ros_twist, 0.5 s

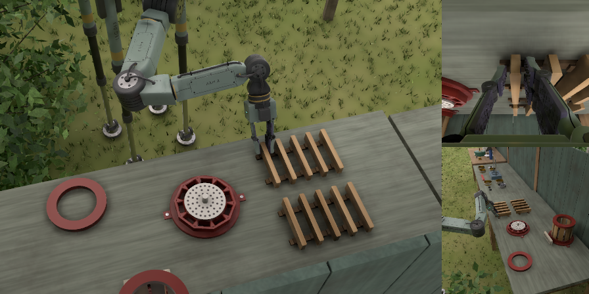R 772 -1 835, 50 -18 -85, 34 94 0, 26. Base. Camera 1361 -658 2058, -44 37 -82, 59 81 5

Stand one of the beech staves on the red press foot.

twist: {linear: {x: 0.000, y: 0.001, z: 0.001}, angular: {x: 0.00, y: 0.00, z: 0.00}}
gripper: {position: 0.000}
cmd_vel: {linear: {x: 0.000, y: 0.000}, angular: {z: 0.000}}
